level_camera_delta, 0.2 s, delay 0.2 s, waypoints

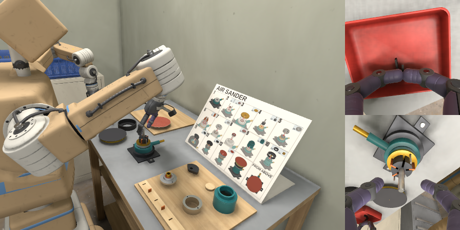R -88 406 760, -32 94 13, -40 0 -92, 52, tips 0 -35 146, 0 34 147. L -363 494 1049, 14 99 1, 14 -1 -99, 0, tips 0 8 130, 0 -6 130. Base. Camera 524, 2 41 91, 100 -5 0

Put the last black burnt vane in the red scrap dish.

R499508499500498500499t500500500i500500500 L500507500501500499501t500494497i500510494 B500500500
